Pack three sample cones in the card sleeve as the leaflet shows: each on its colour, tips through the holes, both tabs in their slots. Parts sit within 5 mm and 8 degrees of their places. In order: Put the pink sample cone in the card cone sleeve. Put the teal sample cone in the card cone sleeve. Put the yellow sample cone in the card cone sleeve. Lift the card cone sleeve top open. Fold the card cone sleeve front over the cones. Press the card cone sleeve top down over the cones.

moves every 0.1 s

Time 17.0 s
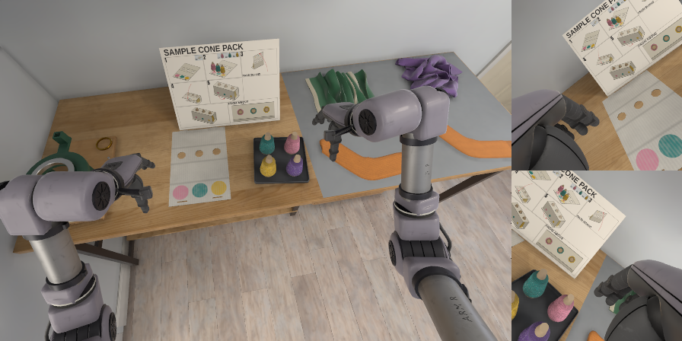C561 R547622340500600500482500598096t515488623i526605624m505606625r484606622l460602603e587629270 L434628308500600500518500402096t515512623i526395624m505394625r484394622l460398603e418638232

hold
R500498500 L500498500
R500493500e500493500 L500493500e500493500
R500485500e500485499 L500485500e500485499
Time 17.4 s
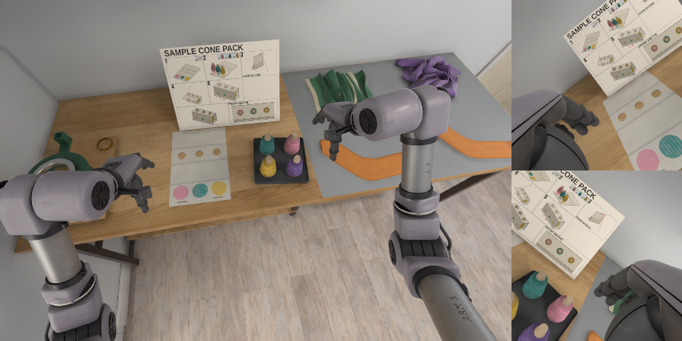C562 R549621338500600500483500598096t515488623i526605624m505606625r484606622l460602603e589629267 L436627307500600500517500401096t515512623i526395624m505394625r484394622l460398603e419638231

R500479500e500479500 L500479501e500479500
R500475500e500476502 L500474500e500476503
R500473500e500476503 L500473500e499476504
R500476500e500478502 L500476500e499478502
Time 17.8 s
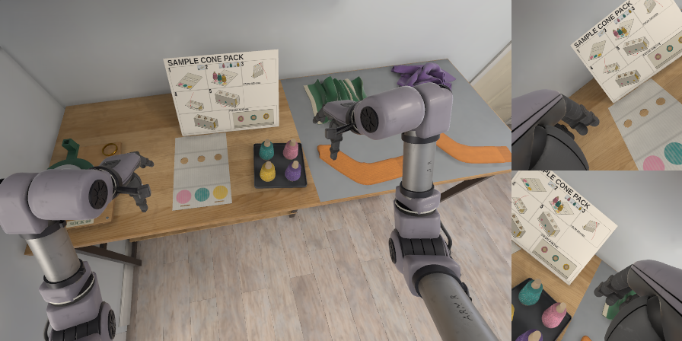C562 R544616339500600500485500599096t515488623i526605624m505606625r484606622l460602603e583625268 L431623311500600500515500401096t515512623i526395624m505394625r484394622l460398603e412634236

R500480500e500480500 L500480500e500480500
R500480500e500480500 L500481500e500480499
R500480500e500480500 L500481500e500480499
R500481500e500480499 L500481500e500481499
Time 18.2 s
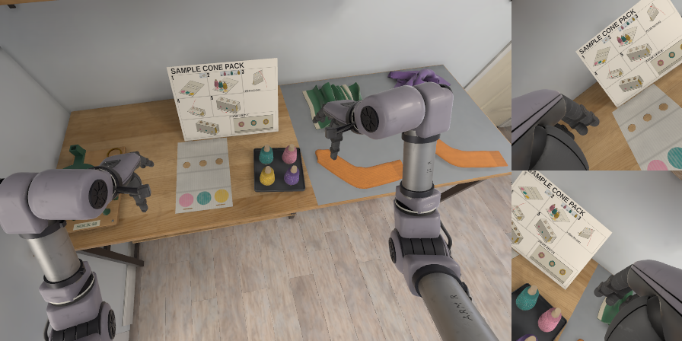C561 R548622341500600500482500598096t515488623i526605624m505606625r484606622l460602603e588631272 L435629309500600500518500402096t515512623i526395624m505394625r484394622l460398603e419640233

R500481500e500480499 L500481500e500480499
R500479500e500479500 L500479500e500479500
R500479500e500479500 L500479500e500479500
R500482500e500481498 L500482500e501481498
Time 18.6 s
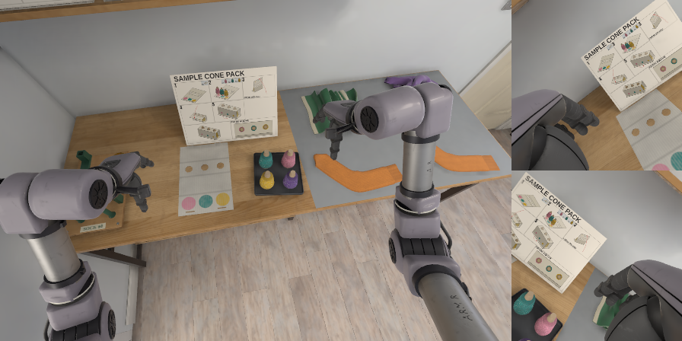C562 R550618340500600500482500598096t515488623i526605624m505606625r484606622l460602603e590627271 L437625309500600500518500402096t515512623i526395624m505394625r484394622l460398603e421636233

R500489500e501486496 L500489500e501486495
hold
hold
hold
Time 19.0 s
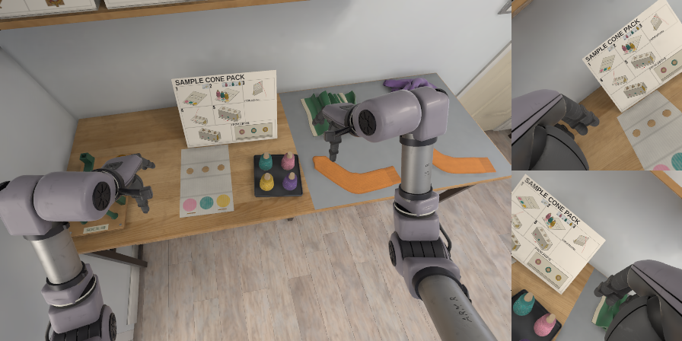C562 R547622341500600500482500598096t515488623i526605624m505606625r484606622l460602603e587629270 L434629309500600500518500402096t515512623i526395624m505394625r484394622l460398603e418638232

hold
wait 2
Rm500490500r500497501
Rm500466493r502477499l503488505
R500500500m500445471r505443480l509458503
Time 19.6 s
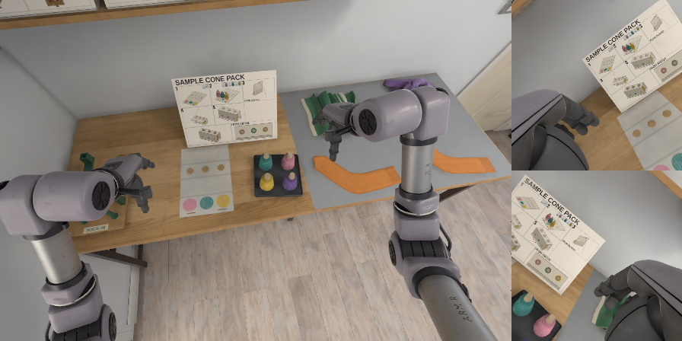C562 R547622341500600500482500598095t515488623i526605624m505592624r485598623l461599605e587629270 L434629309500600500518500402096t515512623i526395624m505394625r484394622l460398603e418638232

Ri500499500m500452457r504441455l512439479
Rm500475462r502463450l509453455
Rl503480457
Ri500501500m500498493r500499489
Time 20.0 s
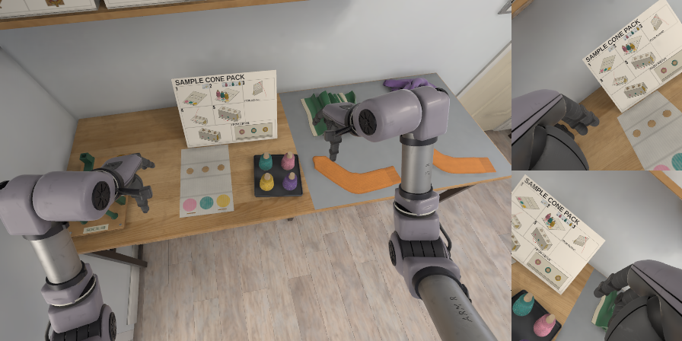C562 R547622341500600500482500598071t515488623i526604625m505544579r489539572l473537567e587629270 L434629309500600500518500402096t515512623i526395624m505394625r484394622l460398603e418638232

Rm500499495r500500495l500500493
Rr500501496l500500497 Lt501500500i500499500
Lt524485503i501491496m500495499r500499500
Lt552455494i502480490m500483497r499490497l499497498
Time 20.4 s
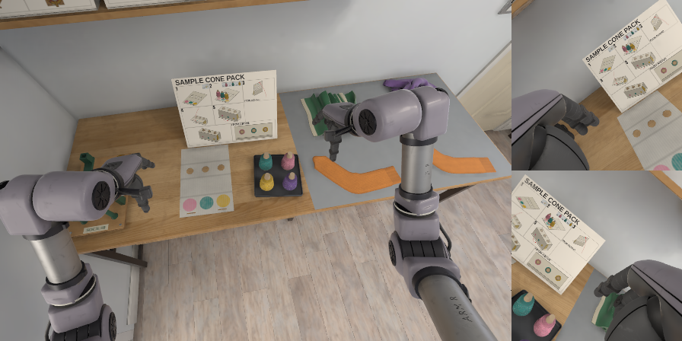C562 R547622341500600500482500598071t515488623i526605625m505543574r489540566l473537560e587629270 L434629309500600500518500402096t521509624i526393624m505393625r484393622l460398603e418638232

Lt557426475i504465476m500470490r498479491l499494496
Lt528412457i504469475m500463481r497475486l497486489
Lt492428458i502483484m500473482r497475482l496481482
Ll497486487
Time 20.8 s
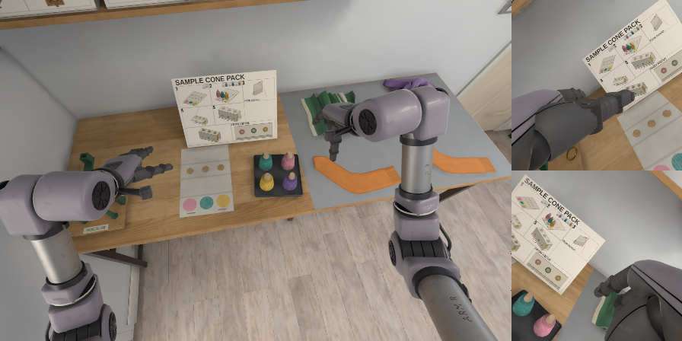C562 R547622341500600500482500598071t515488623i526605625m505543574r489540566l473537560e587629270 L434629309500600500518500402045t576415584i530358599m505352608r481365607l458386594e418638232

Lt485485492r500495496l499496495
Lt493498502i499506506m500513511r501505505l500498498
Lt492506510i499512511m500565522r503533518l503513510
Lt487514515i497524518m500604491r508584507l512553515
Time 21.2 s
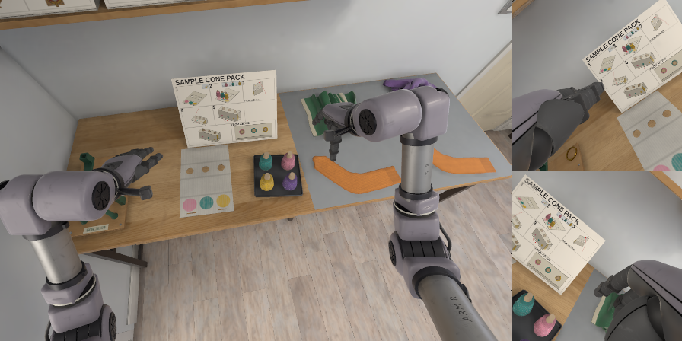C562 R547622341500600500482500598071t515488623i526605625m505543574r489540566l473537560e587629270 L434629309500600500518500402018t558401580i529364604m505372620r482370611l457383591e418638232

Lt479519514i497526517m500589447r508595463l517580488
Lt480515508m500543444r504562439l513565458
Lt487508503l505528453
Lt495505502m500500493
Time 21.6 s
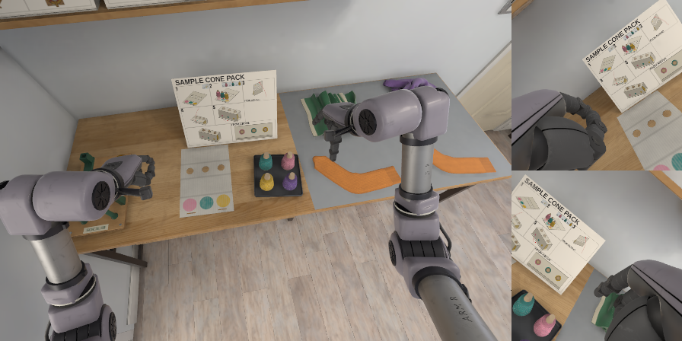C562 R547622341500600500482500598071t515488623i526605625m505543574r489540566l473537560e587629270 L434629309500600500518500402000t535419594i527389621m505461569r489463564l474465563e418638232

Lt498502501m500499494r500499495
Ll500499498
R499500500500500501500
R497500500500500502500
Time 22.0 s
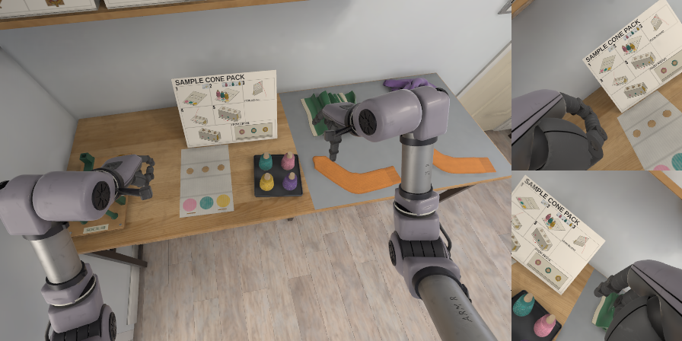C562 R547622341499600500482500598071t515488623i526605625m505543574r489540566l473537560e587629270 L434629309500600500518500402000t533422595i526390621m505460564r489462559l473464555e418638232

R494501500500500504500
R491501499500499507500
R489501498500499509500
R486501498500499511500
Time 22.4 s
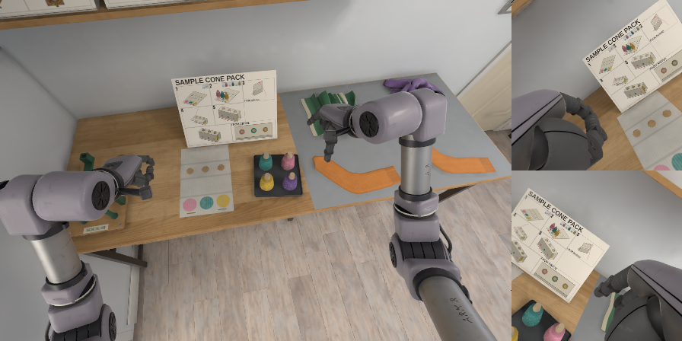C562 R543622340490600500481498598071t515488623i526605625m505543574r489540566l473537560e588630269 L434629309500600500518500402000t533422595i526390621m505460564r489462559l473464555e418638232

R483500497499500514500
R481499495498500517500
R480497494497500520500
R478494493496500523500
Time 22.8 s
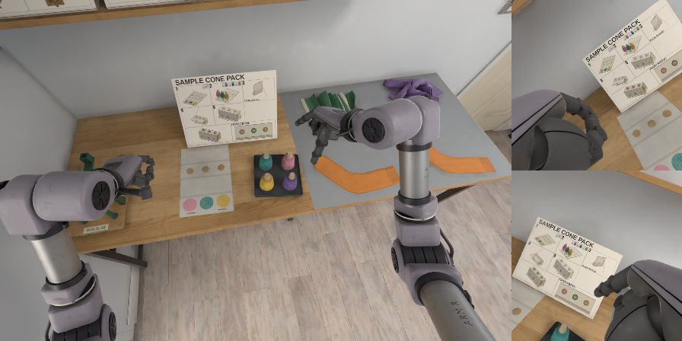C562 R534622338466594497482496598071t515488623i526605625m505543574r489540566l473537560e589631266 L434629309500600500518500402000t533422595i526390621m505460564r489462559l473464555e418638232

R478491492495501525500
R478488491493502528500
R481484491491503530500
R484479492488504533500
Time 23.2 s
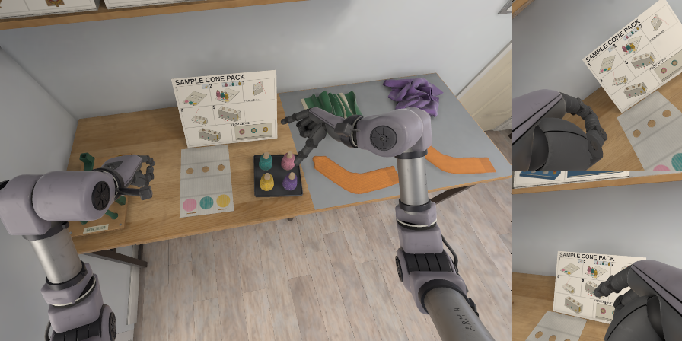C562 R523615334432573490486500599071t515488623i526605625m505543574r489540566l473537560e592633262 L434629309500600500518500402000t533422595i526390621m505460564r489462559l473464555e418638232

R488475493485504535500
R494471495482505538500
R501468498479506540500
R510466502476507542500
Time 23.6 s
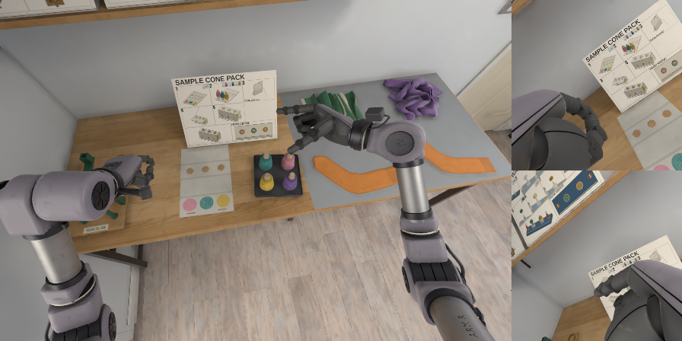C562 R519601332404523484488519597071t515488623i526605625m505543574r489540566l473537560e595635257 L434629309500600500518500402000t533422595i526390621m505460564r489462559l473464555e418638232

R520465508473507544500
R531469515471508546500
R543474522467509548500
R553484528465508548500
